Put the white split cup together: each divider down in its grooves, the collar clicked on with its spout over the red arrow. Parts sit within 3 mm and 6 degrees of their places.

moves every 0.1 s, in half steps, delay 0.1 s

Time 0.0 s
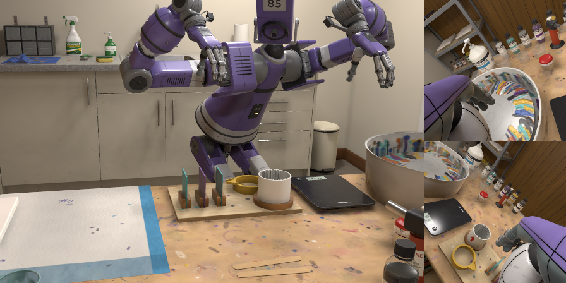C516 R499544578500600500557500418096t515488623i521606624m504606625r487607622e439550618 L611545575500600500443500582096t515512623i521394624m504394625r487393622e644518651

hold
B500498497
B502494489
B503488477
B505482465
B506477455
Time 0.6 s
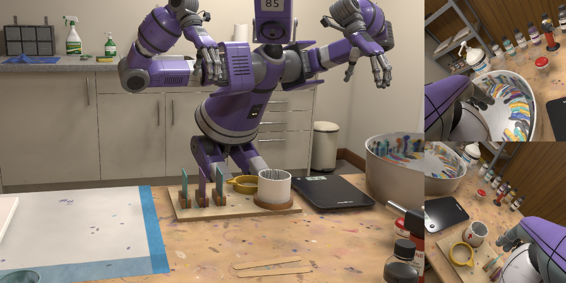C516 R492544577500600500554500416096t515488623i521606624m504606625r487607622e432550620 L604545570500600500446500584096t515512623i521394624m504394625r487393622e639518642

B507472446
B507468439
B508464433
B508462428
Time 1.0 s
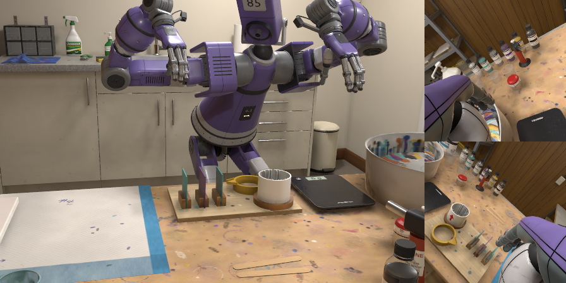C516 R466544577500600500540500408096t515488623i521606624m504606625r487607622e412550630 L576545552500600500460500592096t515512623i521394624m504394625r487393622e620518616

B509461426
B508462427
B508462428
B508465433
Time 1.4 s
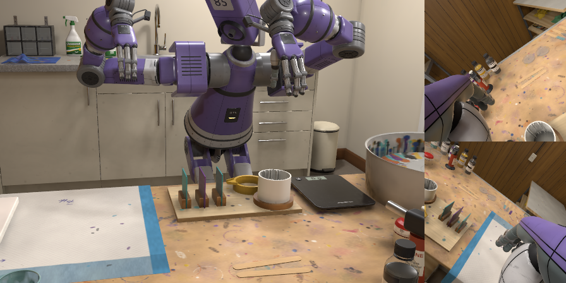C516 R432544583500600500520500402096t515488623i521606624m504606625r487607622e391550646 L534545536500600500480500598096t515512623i521394624m504394625r487393622e591518589

B508468439
B507472447
B505477455
B504482465
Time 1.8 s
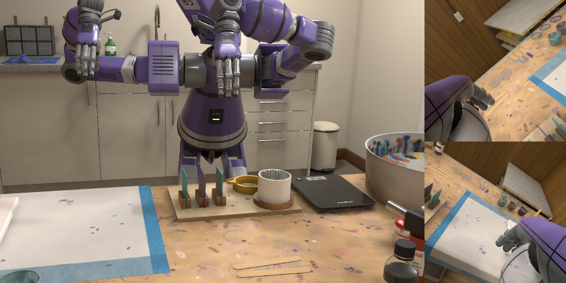C516 R406544593500600500503500400096t515488623i521606624m504606625r487607622e377550661 L499545529500600500497500600096t515512623i521394624m504394625r487393622e565518574

B503488476
B502494488
hold
hold
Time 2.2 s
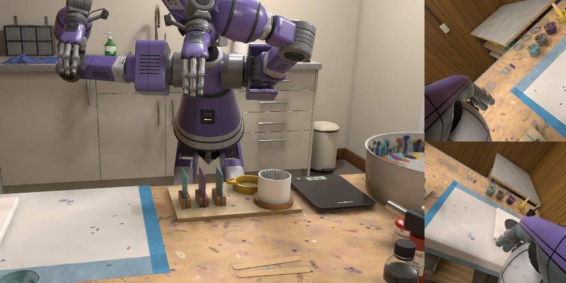C516 R397544598500600500497500400096t515488623i521606624m504606625r487607622e374550666 L486545529500600500503500600096t515512623i521394624m504394625r487393622e558518570

hold
hold
hold
hold
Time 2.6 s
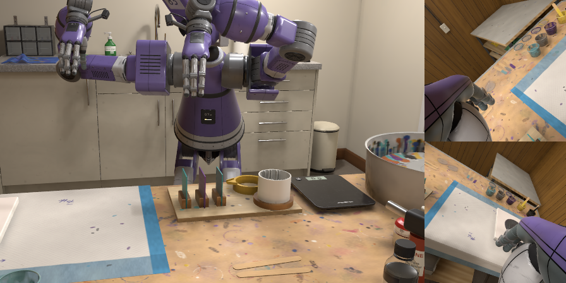C516 R398544598500600500497500400096t515488623i521606624m504606625r487607622e374550666 L486545529500600500503500600096t515512623i521394624m504394625r487393622e558518570

Li501500500r500513502
Li502500500m501500500r500540494
Li502500500m502500500r502561468
Lr503552450
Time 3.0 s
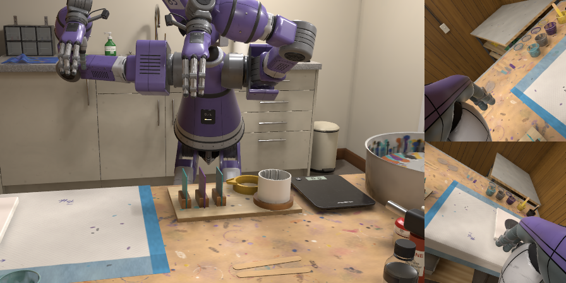C516 R398544598500600500497500400096t515488623i521606624m504606625r487607622e374550666 L486545529500600500503500600096t515512623i523395624m505394625r487435614e558518570

Lr503525454
Li501500500r501505474
Lr500500491
Lt500499500i500503501m500501500r500500496
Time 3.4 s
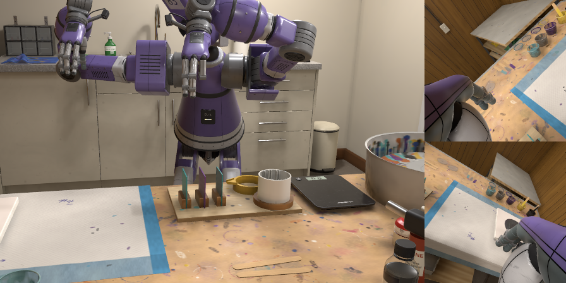C516 R398544598500600500497500400096t515488623i521606624m504606625r487607622e374550666 L486545529500600500503500600096t515512623i524395624m506394625r490460568e558518570

L504504499500506500500t500494501i500510501m500507500
L508512498500514500500t500489501i500515501m500512500
L512522497500524500500t500486501i500512500m500512500
L515528495500532500500t500487500i500511500m500512500
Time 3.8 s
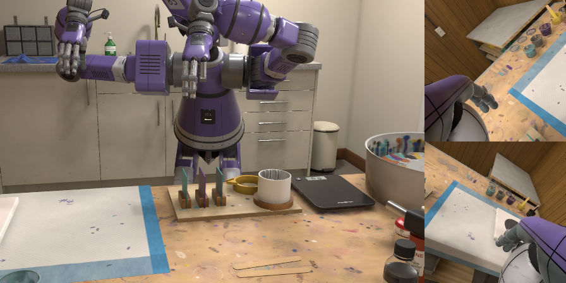C516 R398544598500600500497500400096t515488623i521606624m504606625r487607622e374550666 L488548529500600500512500599080t515502624i524409626m506405625r490460566e562521570

L517532494500536500500t500488500i500511500m500512500
L520534496500538500500t500487500i500512500m500512500
L520534496500540500500t500487500i500511500m500512500
L520534496500540500500t500489500i500512500m500512500
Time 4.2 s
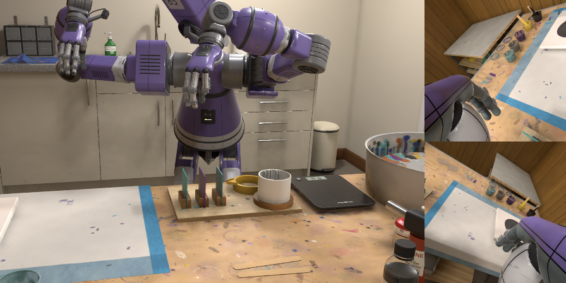C516 R398544598500600500497500400096t515488623i521606624m504606625r487607622e374550666 L491554528500600500539500592051t515486624i524422626m506419625r490460566e571529570

L519534494500538502500t500490500i500512500m500512500
L519534494502538502500t500491500i500512500m500512500e537532508
L520534496502538500500t500491500i500506500m500511500
L521534495500540500500t500491500i500505500m500505500
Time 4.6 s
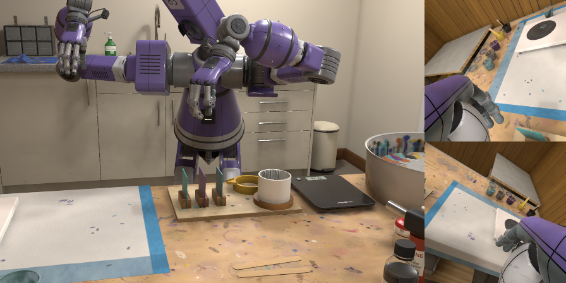C516 R398544598500600500497500400096t515488623i521606624m504606625r487607622e374550666 L495561527500600500562500578025t515475624i524436626m506434625r490460566e578536571

L520534496500540500500t500496500m500504500
L519534494500540500500t500496500
L519536494500540500500t500496499i500503499m500504499
L519538494500540500500t500499500i500500499m500501500
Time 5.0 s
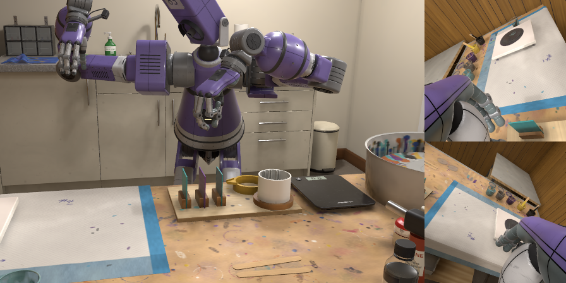C516 R398544598500600500497500400096t515488623i521606624m504606625r487607622e374550666 L499569526500600500582500557015t515469624i524439626m506438625r490460566e582543572

L520542496500540500500t500499500i500499500
L520550496500538500500
L518560496500536500500
L517570494500534500500e502534502
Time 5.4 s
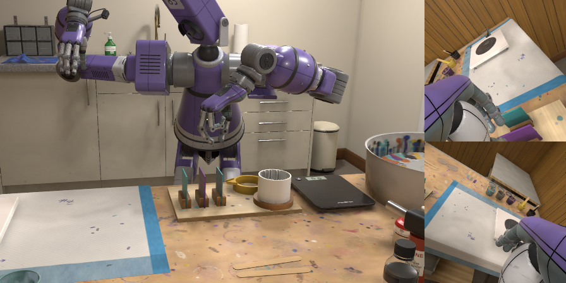C516 R398544598500600500497500400096t515488623i521606624m504606625r487607622e374550666 L503578525500600500594500533015t515468624i524438626m506438625r490460566e584551573

L511570495500526500500
L506560499500514500500
L502538502
L502516500
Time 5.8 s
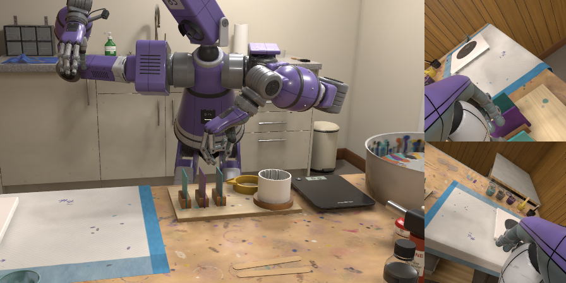C516 R398544598500600500497500400096t515488623i521606624m504606625r487607622e374550666 L505590524500600500598500521015t515468624i524438626m506438625r490460566e584557573

L500504500500500500500
hold
hold
L500508500
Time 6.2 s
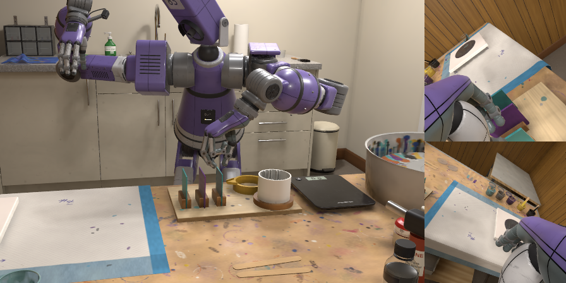C516 R398544598500600500497500400096t515488623i521606624m504606625r487607622e374550666 L505591524500600500598500521015t515468624i524438626m506438625r490460566e584557573

L502520500
L502528498
L502528498500502500500
L502520500
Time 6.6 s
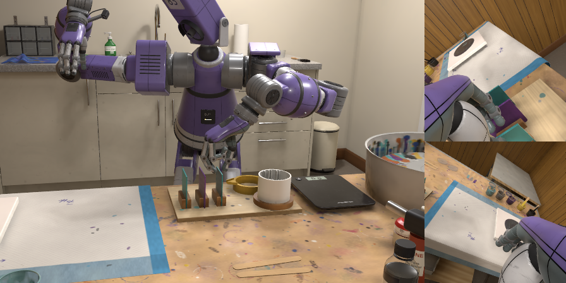C516 R398544598500600500497500400096t515488623i521606624m504606625r487607622e374550666 L505596524500600500598500521015t515468624i524438626m506438625r490460566e584559574

L502510500
hold
Lt500499500i500502500m500501500
Lt500495500i500506500m500505500
hold
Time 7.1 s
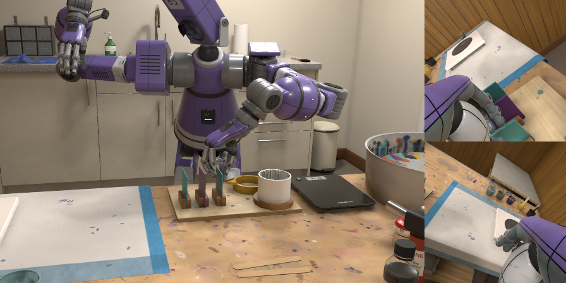C516 R398544598500600500497500400096t515488623i521606624m504606625r487607622e374550666 L505597524500600500598500520014t515468624i524438626m506438625r490460566e584560574

Lt500495500i500506500m500505500
Lt500496500i500506500m500505500
Lt500496500i500506500m500505500
Lt500495500m500505500
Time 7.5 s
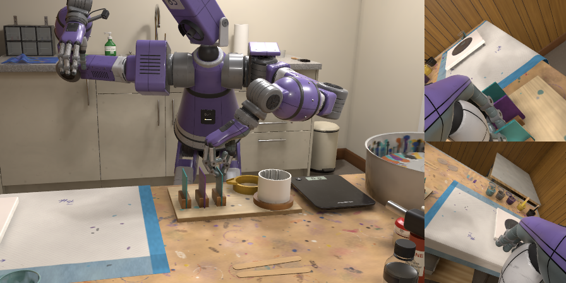C516 R398544598500600500497500400096t515488623i521606624m504606625r487607622e374550666 L505597524500600500598500520002t515462625i524446626m506445626r490460566e584560574

Lt501488496i498506497m500505497r500500499
Lt503472486i496514493m499512492r500500497
Lt506459474i494521489m499518487
Lt506459473i494522488m499519487r500500497
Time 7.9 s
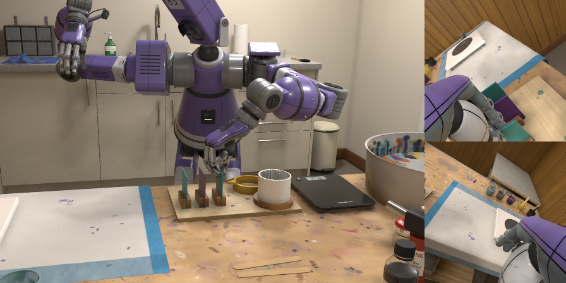C516 R398544598500600500497500400096t515488623i521606624m504606625r487607622e374550666 L505597524500600500598500520000t515460624i524447626m505447625r490460564e584560574

Lt506459474i494522488r500500497
L500486500t506460475i494523488m499520488
L500466500r500500497
L500446500r500500497
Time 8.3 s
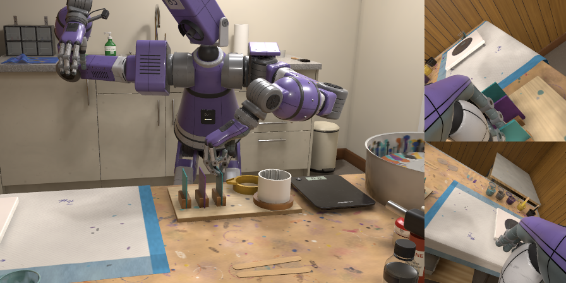C516 R398544598500600500497500400096t515488623i521606624m504606625r487607622e374550666 L505596524500600500598500520000t515459624i524448625m506448625r490460561e584560574

L500438502
L508424500r500499497e502456498
L523412501
L553424501500498502500
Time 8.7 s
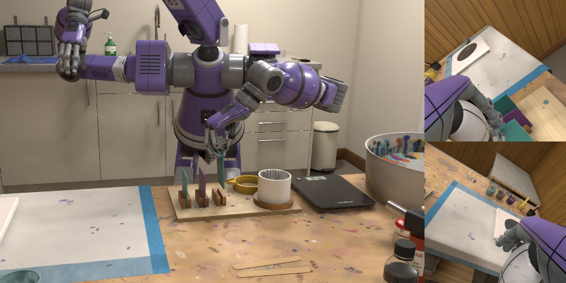C516 R398544598500600500497500400096t515488623i521606624m504606625r487607622e374550666 L506581524500600500598500520000t515459624i523447626m506448625r490459557e584551573

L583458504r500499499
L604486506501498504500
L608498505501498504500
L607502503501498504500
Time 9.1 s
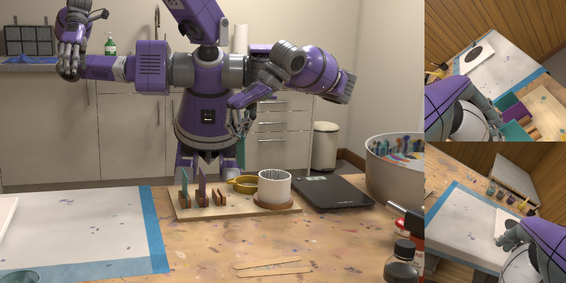C516 R398544598500600500497500400096t515488623i521606624m504606625r487607622e374550666 L523573525498600500598503522000t515459624i523447626m506448625r490458556e595551581

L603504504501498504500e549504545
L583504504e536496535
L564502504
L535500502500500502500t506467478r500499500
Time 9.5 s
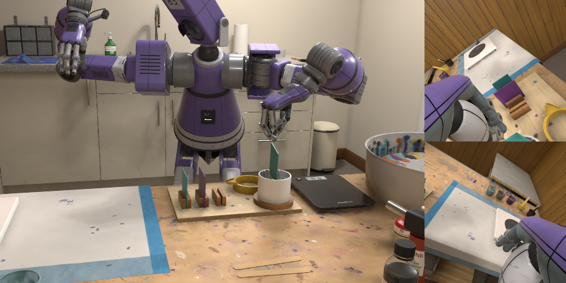C516 R398544598500600500497500400096t515488623i521606624m504606625r487607622e374550666 L543574526495600500597505523000t515452621i523449625m506452623r490458556e603551589

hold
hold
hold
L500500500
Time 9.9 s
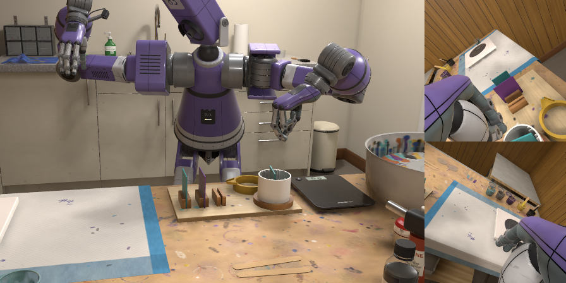C516 R398544598500600500497500400096t515488623i521606624m504606625r487607622e374550666 L545574526494600500597506523000t515452621i523449625m506452623r490457556e604551589

L498506498502500498500t505469480i495520489m499515490
L493520497502504498500t503481490i497511494m499506495r500501503
L485536497499510496500t500503499i501495500m500493501r500501505
L481548496499512496500t499517502i502486502m500485503r500502509
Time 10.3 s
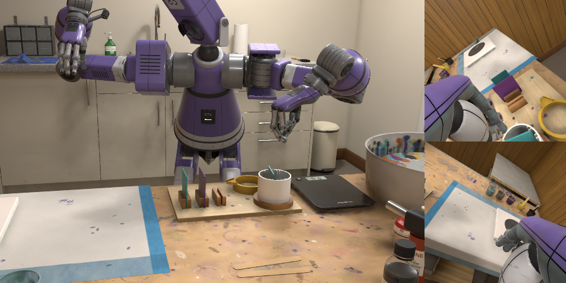C516 R398544598500600500497500400096t515488623i521606624m504606625r487607622e374550666 L545575526495600500597505522000t515452621i523449625m505452623r490457556e604552589

L479552496499514494500t499518502i502489501r500502507
L481554496499514494500t499514503
L483550496499512496500m501497500
L487546499i499500500r500500501
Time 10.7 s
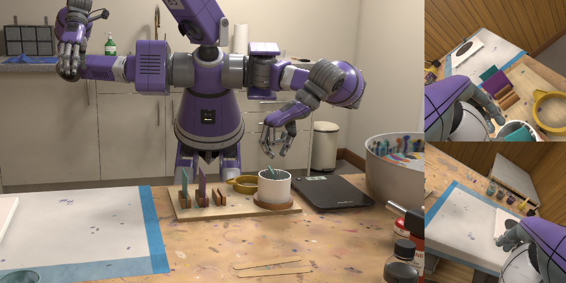C516 R398544598500600500497500400096t515488623i521606624m504606625r487607622e374550666 L541587525499600500599501511017t514469623i525437626m505437626r490460565e600557585

L494538499500502498500m501500500
L498534500
L500526500t501499500i500501499m500501500
L500514500i500501499e502500502
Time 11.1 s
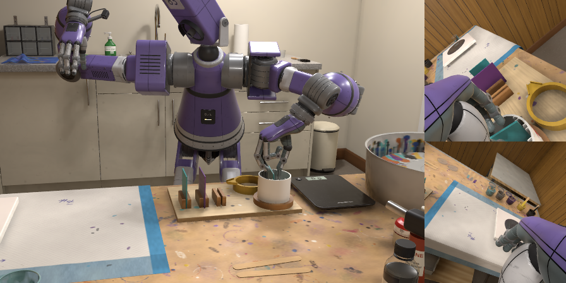C516 R398544598500600500497500400096t515488623i521606624m504606625r487607622e374550666 L539595524500600500600500509018t514470624i524437626m506437626r490460566e600560586

L500504500e502494502
hold
Lt500498501i500503501m500504500
Lt500497501i500504501m500505500
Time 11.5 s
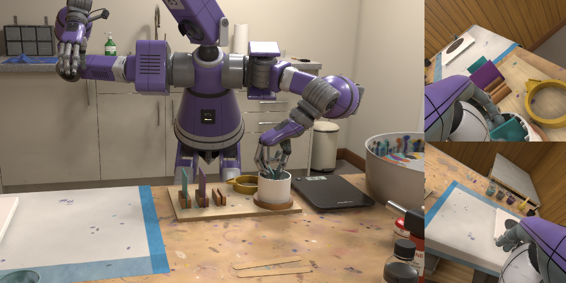C516 R398544598500600500497500400096t515488623i521606624m504606625r487607622e374550666 L539596524500600500600500509016t515469624i524438625m506438625r490460566e600559586

Lt500496500i500505500m500505500
Lt500494500i500507500m500506500
Lt500494500i500507500m500505500
Lt500495500i500507500m500506500
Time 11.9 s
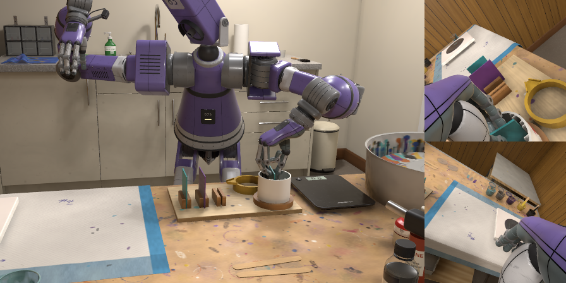C516 R398544598500600500497500400096t515488623i521606624m504606625r487607622e374550666 L540596524500600500600500509007t515465625i524443626m506443626r490460566e600559586

Lt500494500
Lt501488495i498508497m500506497r500500499
Lt503471486i495514493m499512492r500500497
Lt506458473i493521488m498519486
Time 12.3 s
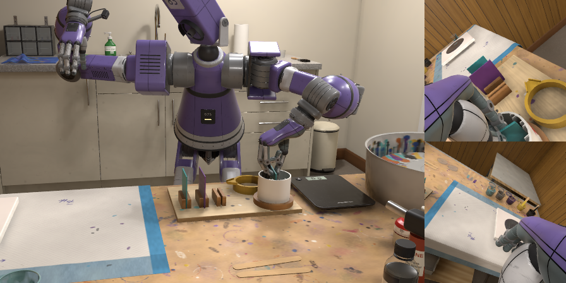C516 R398544598500600500497500400096t515488623i521606624m504606625r487607622e374550666 L540596524500600500600500509000t515462625i524449626m507447626r490460566e600559586

Lt507458473i494522488m497520486r500500497
L500494500t507459474i495523488m497521487r500500497
L500482500t507460475
L500468500r500500497
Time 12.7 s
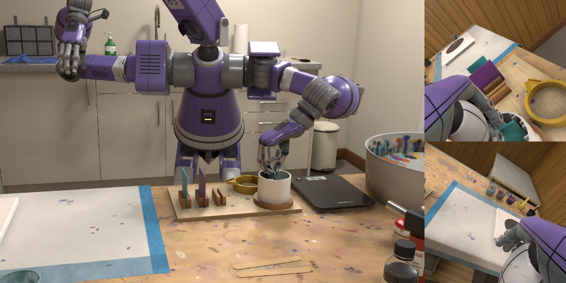C516 R398544598500600500497500400096t515488623i521606624m504606625r487607622e374550666 L540595525500600500600500509000t515459624i524448626m507447625r490460562e600559586

L500458500m497521486r500500497
L500452498
L500444498r500499497
L500436500
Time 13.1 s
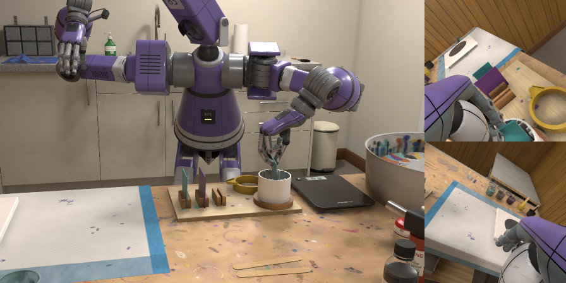C516 R398544598500600500497500400096t515488623i521606624m504606625r487607622e374550666 L540588524500600500600500509000t515459624i524448626m507447625r490460559e600556585

L502434502
L507442503500496502500r500499499
L519466504501488506500e515484513
L532486505502482508500
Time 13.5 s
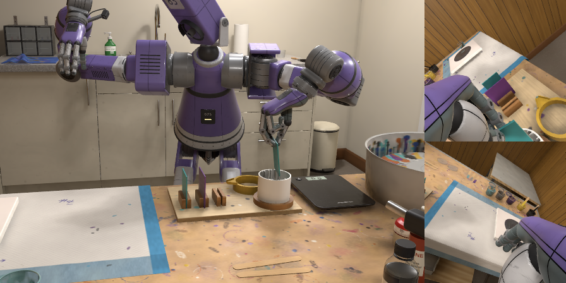C516 R398544598500600500497500400096t515488623i521606624m504606625r487607622e374550666 L540574525499600500599501511000t515459624i524448626m507447625r490458556e600551585

L530498506501482506500
L522500505501486504500
hold
L502500502500498502500
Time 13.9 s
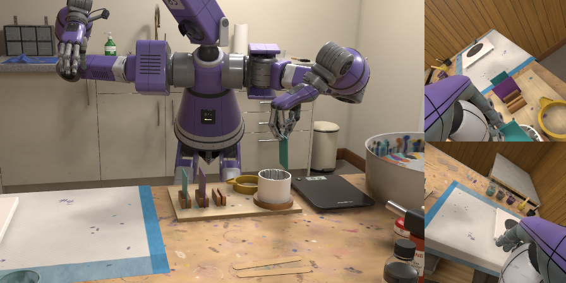C516 R398544598500600500497500400096t515488623i521606624m504606625r487607622e374550666 L546573526495600500597505522000t515459624i524448626m507447625r490458556e604551589

hold
hold
hold
L500510500498500502500
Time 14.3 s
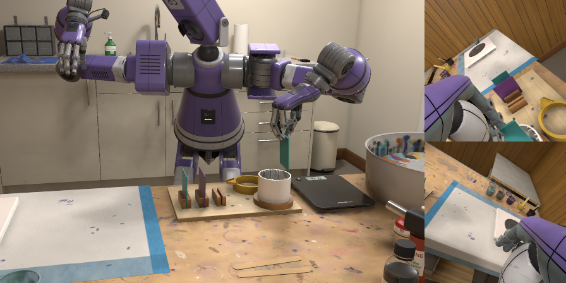C516 R398544598500600500497500400096t515488623i521606624m504606625r487607622e374550666 L546573526495600500597505523000t515459624i524448626m507447625r490458556e604551589

L502516500495498507500
L502518500496496509500
L502516502496496509500
L500516502
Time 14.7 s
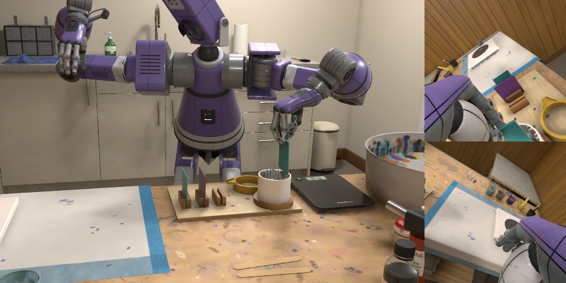C516 R398544598500600500497500400096t515488623i521606624m504606625r487607622e374550666 L546577526489599498596511524000t515459624i524448626m507447625r490458556e606554592

L500516500498500502500
L500516498
L500514500
L500508500
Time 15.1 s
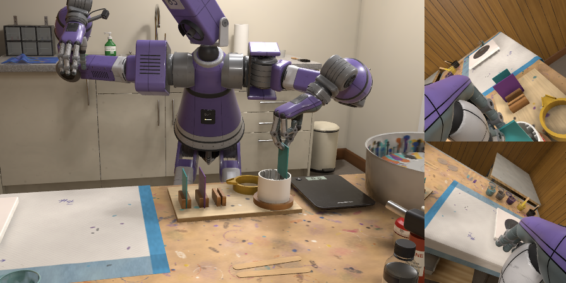C516 R398544598500600500497500400096t515488623i521606624m504606625r487607622e374550666 L546580526488599497596512524000t515459624i524448626m507447625r490458556e607555593

L500504500t507460475m497522485r500499500
hold
hold
L500516500
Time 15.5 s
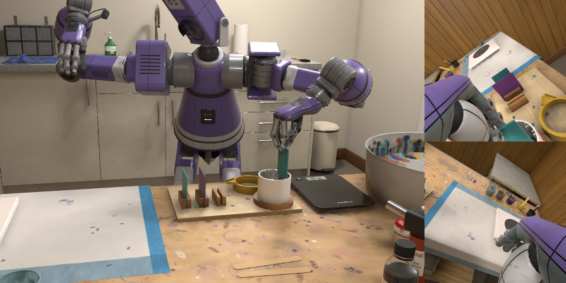C516 R398544598500600500497500400096t515488623i521606624m504606625r487607622e374550666 L546580526488599497596512524000t515459624i524448626m506448625r490457556e607556593

L500534500
L500548500
L500550500
L500546500e504510507
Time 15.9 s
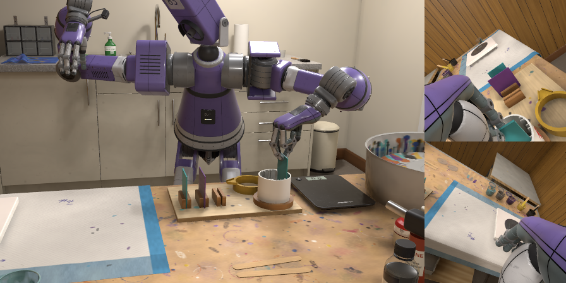C516 R398544598500600500497500400096t515488623i521606624m504606625r487607622e374550666 L546589526488599497596512524000t515459624i524448626m506448625r490457556e607559594

L500538500
L500532500
L500526502
L500514500
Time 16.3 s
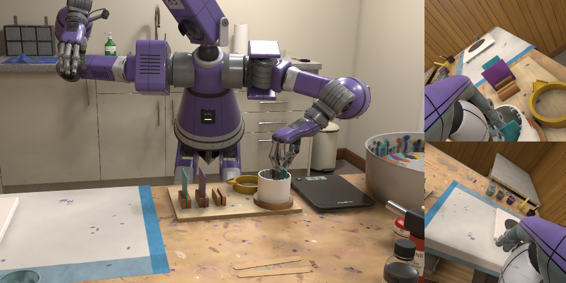C516 R398544598500600500497500400096t515488623i521606624m504606625r487607622e374550666 L546596526488599497596512524000t515459624i524448626m506448625r490457556e608561595

hold
L500502500
hold
Lt506468483i495517492m498517489
Lt502489496i498506498m499506497
Lt500501500i500499500m500499500
Lm500499500
